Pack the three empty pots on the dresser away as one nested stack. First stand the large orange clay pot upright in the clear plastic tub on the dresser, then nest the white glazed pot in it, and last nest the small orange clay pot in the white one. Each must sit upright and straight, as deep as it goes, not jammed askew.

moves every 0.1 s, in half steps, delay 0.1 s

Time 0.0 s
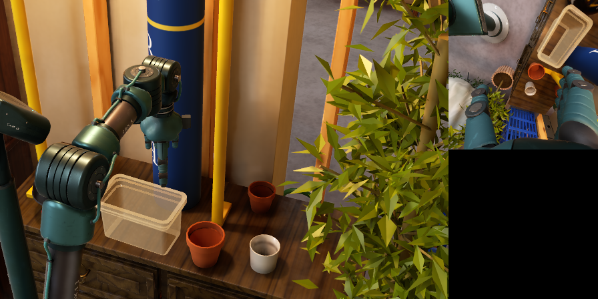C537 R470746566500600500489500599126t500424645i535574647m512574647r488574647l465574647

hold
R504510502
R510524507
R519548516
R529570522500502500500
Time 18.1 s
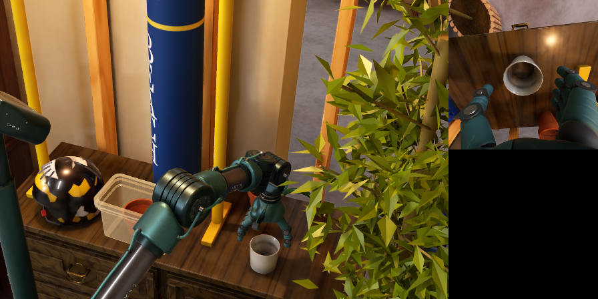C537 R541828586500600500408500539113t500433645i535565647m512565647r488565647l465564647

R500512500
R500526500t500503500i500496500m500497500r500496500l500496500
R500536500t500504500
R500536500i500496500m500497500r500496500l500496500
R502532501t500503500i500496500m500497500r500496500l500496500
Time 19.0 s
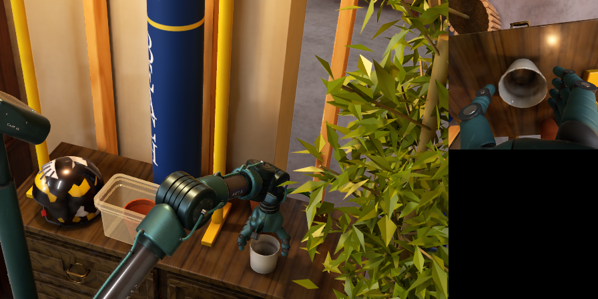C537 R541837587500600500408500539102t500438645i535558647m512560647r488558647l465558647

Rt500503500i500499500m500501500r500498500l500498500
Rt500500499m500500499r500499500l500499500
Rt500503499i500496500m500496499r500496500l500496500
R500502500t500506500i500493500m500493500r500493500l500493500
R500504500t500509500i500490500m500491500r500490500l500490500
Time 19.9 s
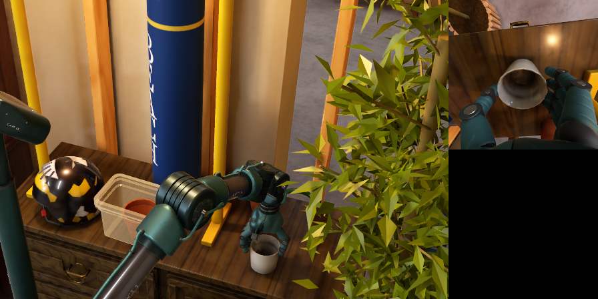C537 R541838587500600500408500539079t500448645i535543647m512547647r488544647l465542647

Ri500488500l500488500
Ri500488500l500489500
Rt500509500i500501500m500496500r500496500l500501500
Rt500516500i500502500m500493500r500493500l500501500
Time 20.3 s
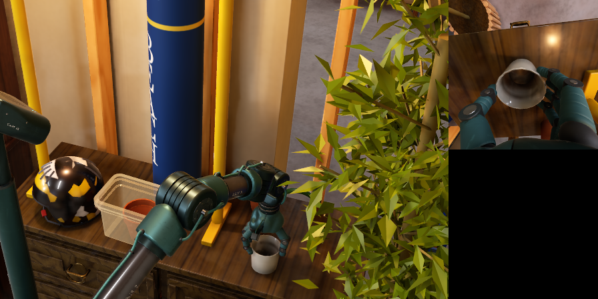C537 R541838587500600500408500539085t500444645i535529647m512549647r488545647l465530647

Rt500520499i500501499m500492500r500492500l500500499
Rt500516500m500493500l500496499
Rt500516499i500496499m500490499r500490499l500493498
R500494500t500515499m500490500
R500486500l500494499
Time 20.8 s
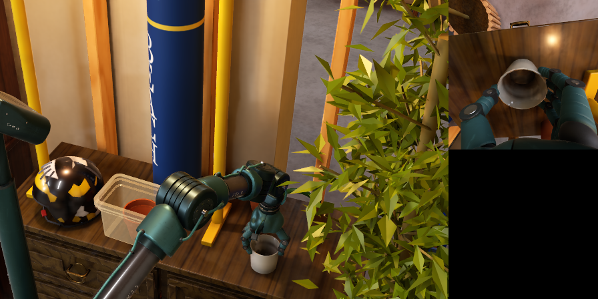C537 R541838586500600500408500539078t500450644i535532646m512547647r488544647l465532646

R500470500
R500456500
R502448501
R500456500
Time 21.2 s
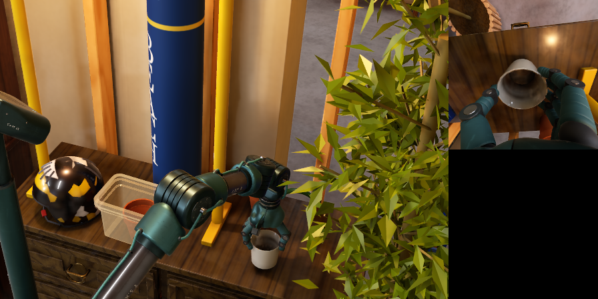C537 R541831586500600500408500539078t500449644i535532646m512547647r488544647l465532646

R500470500
R500486500
hold
hold
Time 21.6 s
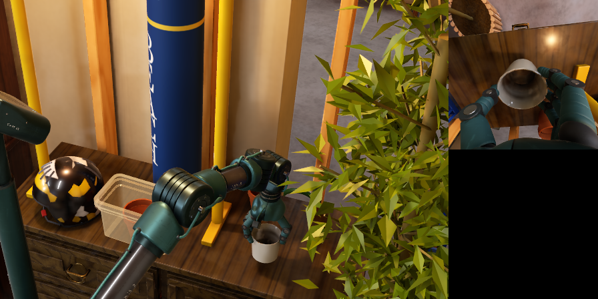C537 R542826586500600500408500539078t500449644i535532646m512547647r488544647l465532646

hold
R486490502
R468478503
R445460505
R430450507
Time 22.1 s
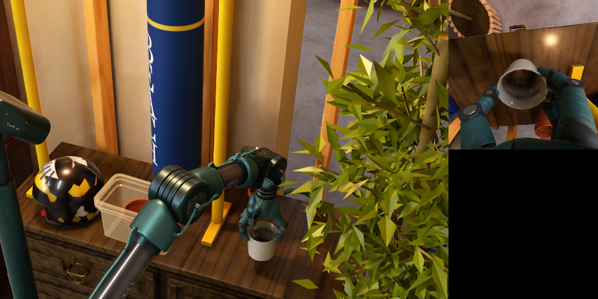C537 R537824587500600500408500539078t500449644i535532646m512547647r488544647l465532646

R417442508
R410438509
R409436510
R408438512499498502500
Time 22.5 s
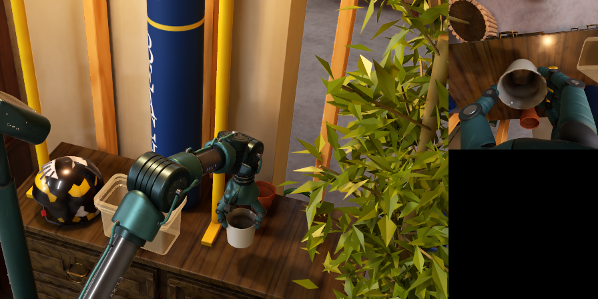C537 R520812589500600500408500539078t500449644i535532646m512547647r488544647l465532646

R409440515
R408440517
R407442519
R406444522
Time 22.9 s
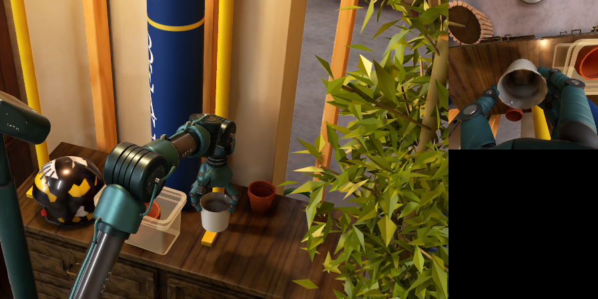C537 R501800592500600500408500538078t500449644i535532646m512547647r488544647l465532646

R405454528
R403466537
R402480540501498503500
R400492544
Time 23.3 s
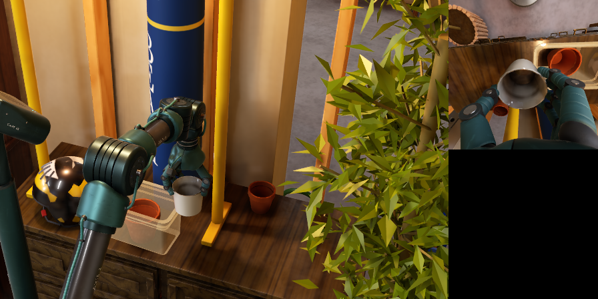C537 R482791598500600500408500538078t500449644i535532646m512547647r488544647l465532646

R400500544
R400506544
R405508542
R413510539
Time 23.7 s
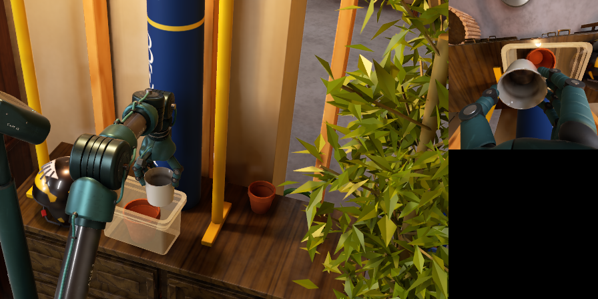C537 R461792607499600500407499538078t500449644i535532646m512547647r488544647l465532646

R435508529
R458506520
R480502510
hold
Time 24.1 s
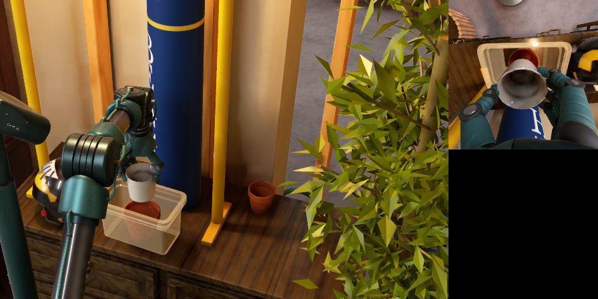C537 R449793612499600500407499538078t500449644i535532646m512547647r488544647l465532646

R500498500
hold
hold
R500518500
R500540500499500502500
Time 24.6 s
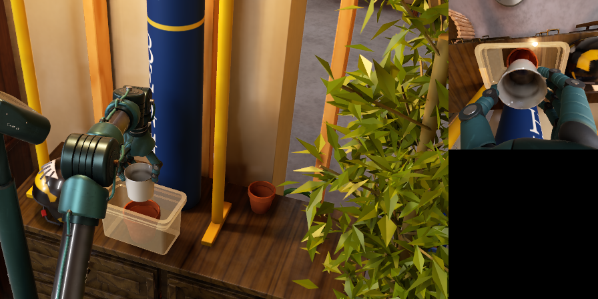C537 R448793612499600500407499538078t500449644i535532646m512547647r488544647l465532646

R500570500
R502588501500502500500
R500598500500502500500
R500592500
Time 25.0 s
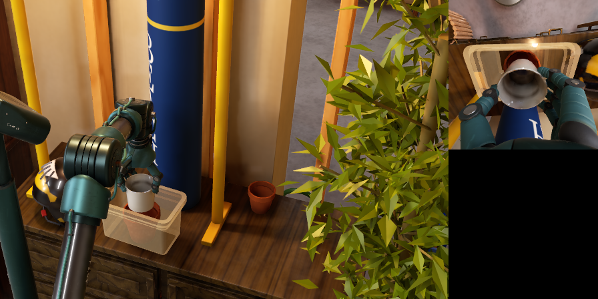C537 R449804612498600500407498538078t500449644i535532646m512547647r488544647l465532646

R500574500
R500552500
R500534500i500498500m500491499l500496500
R501524498
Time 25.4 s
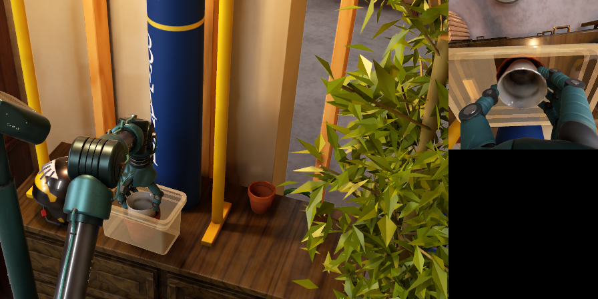C537 R449822613498600500408498539078t500449644i535532646m512547647r488544647l465532646

R500514500
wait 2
Rt500512500i500498500m500493500r500493499l500496499
R500500500t500504500i500499500m500498500r500498500l500499500
Rt500499500i500501500m500501500r500501500l500501500
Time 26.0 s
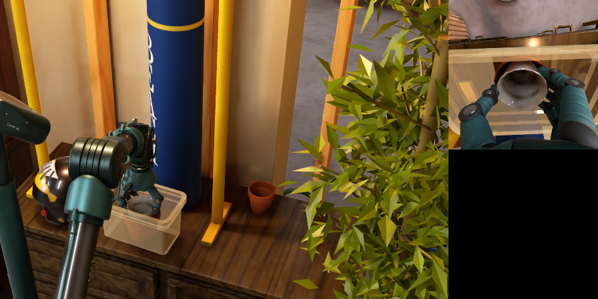C537 R449825613498600500408498538079t500448644i535532647m512547646r488544647l465532647

hold
Ri500501500m500501500r500501500l500501500
Rt500499500i500502500m500501500r500501500l500501500
Rt500497500i500504500m500503500r500503500l500504500
Rt500494500i500509500m500506500r500506500l500510500
Rt500491500i500515500m500509500r500509500l500516500
Rt500489500i500519500m500510500r500511500l500519500
